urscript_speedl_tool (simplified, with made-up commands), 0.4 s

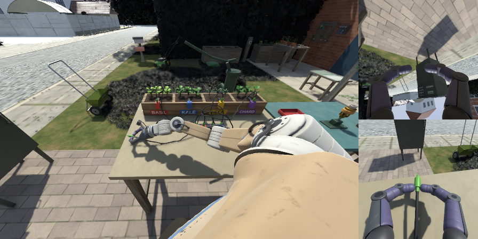R -273 522 466, -87 47 17, 19 -1 98, 8, tips 0 -14 129, 0 11 130. L -599 373 -291, -43 82 38, -74 -8 -67, 25, tips 0 21 130, 0 -20 130. Base. Head -46 40. Camera 1363, 0 64 77, 100 0 0

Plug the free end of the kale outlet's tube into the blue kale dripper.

right: speedl(in_tool([0.015, -0.001, -0.013, 0.00, 0.00, 0.00]), a=5)
right: rq_move(255)
right: set_thumb([0.000, 0.010, -0.007])
right: set_index([0.000, -0.012, -0.009])
left: speedl(in_tool([0.000, 0.000, 0.000, 0.00, 0.00, 0.00]), a=5)
left: rq_move(206)
left: set_thumb([0.000, 0.000, 0.000])
left: set_index([0.000, 0.000, 0.000])
set_base([0.000, 0.000, 0.000])
set_head([0.00, 0.00])
